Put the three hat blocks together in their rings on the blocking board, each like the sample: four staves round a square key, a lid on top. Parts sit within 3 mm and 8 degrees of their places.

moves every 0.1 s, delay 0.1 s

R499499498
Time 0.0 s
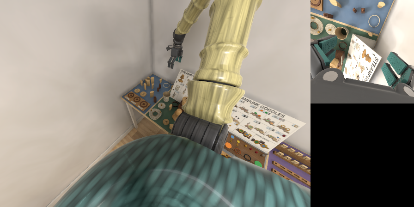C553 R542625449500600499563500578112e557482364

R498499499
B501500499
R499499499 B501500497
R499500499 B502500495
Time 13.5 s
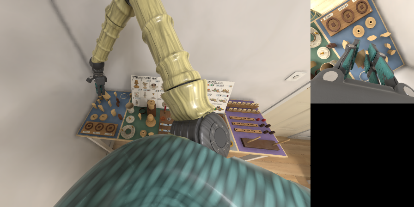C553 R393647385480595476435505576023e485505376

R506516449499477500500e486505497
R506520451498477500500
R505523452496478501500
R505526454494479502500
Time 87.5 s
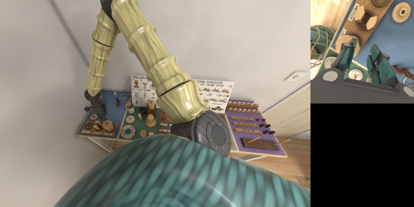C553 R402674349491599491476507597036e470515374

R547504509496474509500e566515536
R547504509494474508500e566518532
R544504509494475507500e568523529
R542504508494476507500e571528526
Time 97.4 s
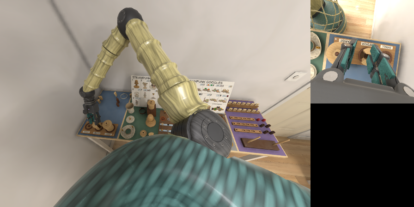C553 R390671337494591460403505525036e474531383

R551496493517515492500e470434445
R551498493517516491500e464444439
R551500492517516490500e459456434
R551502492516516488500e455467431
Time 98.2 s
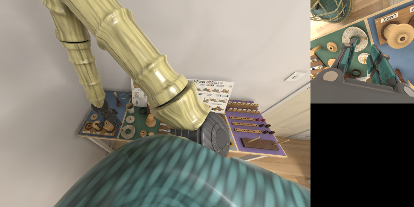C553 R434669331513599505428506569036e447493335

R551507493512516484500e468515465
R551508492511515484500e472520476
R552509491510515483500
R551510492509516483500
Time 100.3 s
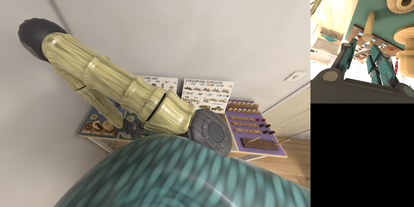C553 R495685322577564508487504599036e421532329

R500508500
hold
R500501499
R500500499500500500479
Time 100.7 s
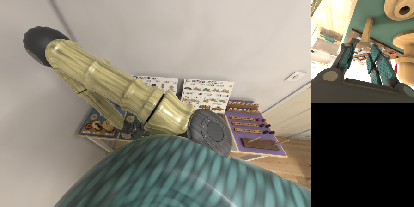C553 R495689322577564508487504599036e420536329

hold
hold
hold
hold
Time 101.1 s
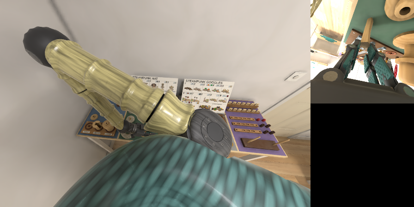C553 R495689322577564508487504599021e419536329

R500500500500500500493
R500500500500500500504
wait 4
R497491500500501500500
R493482501500504500500
R482477503500510500500
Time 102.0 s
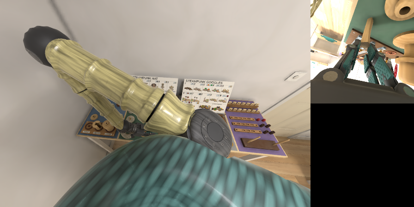C553 R494687322577563507488504599020e420534330

R471476504500516500500
R461476506500520500500e544470545
R457477507500522500500
R455478507499522500500
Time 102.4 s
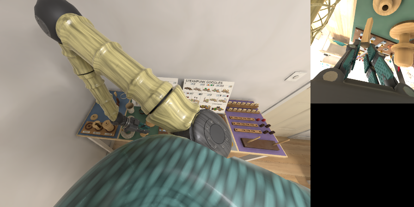C553 R482677323576564492508503600020e434520343

R455480506499523499500
R454482507500524499500
R454483507500524500500
R454484507499523500500e526498523
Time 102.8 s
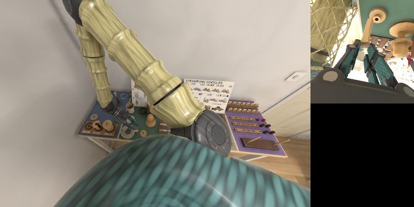C553 R463669327570564468540503592020e448514356

R453485507499523500500e523501522
R452486507500524500500
R452487507500525500500
R452489507500525501500
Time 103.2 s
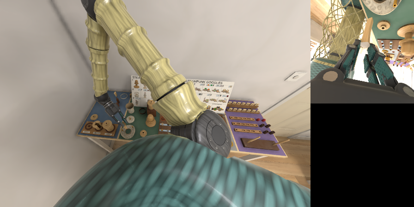C553 R443662329555564446568502573020e457514364

R452490507500524501500
R452491507500524500500
R451493508499525500500
R451496508500525501500
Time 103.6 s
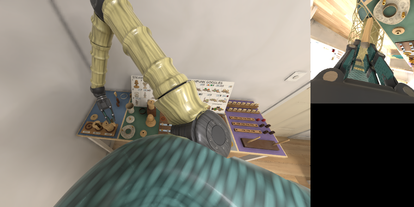C553 R422658333534564431589502545020e462515368

R451499508500525501500
R451503508500525501500
R453510508500524501500
R459523507500521500500
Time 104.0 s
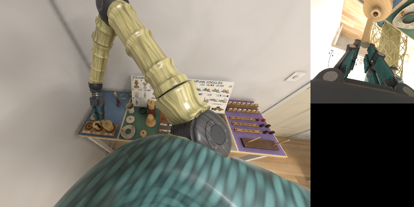C553 R404657336511564424599502516020e463519372

R467536506500517500500
R480544503500511501500
R493546501
R500538500
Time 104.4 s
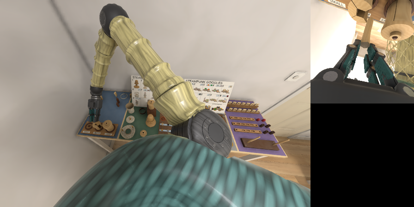C553 R388670338489564423599502488020e460533375

R500527500
R500514499
hold
hold
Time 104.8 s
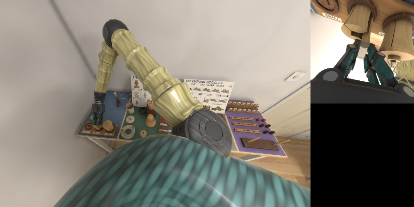C553 R387682338488563424599503487020e458543377

hold
R499502500
R498503501
R497504501
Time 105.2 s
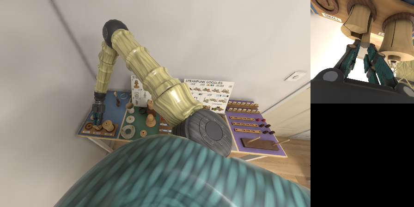C553 R387683339488564424599503487020e457543377

R497503500
R498503499
R498503500
R499504500
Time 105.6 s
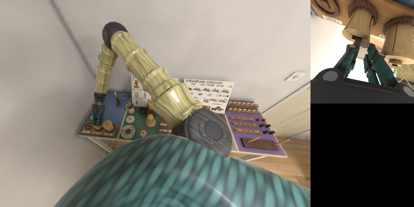C553 R386684339488564424599503487020e457545376

R500504500
R500504500
R500504499
hold
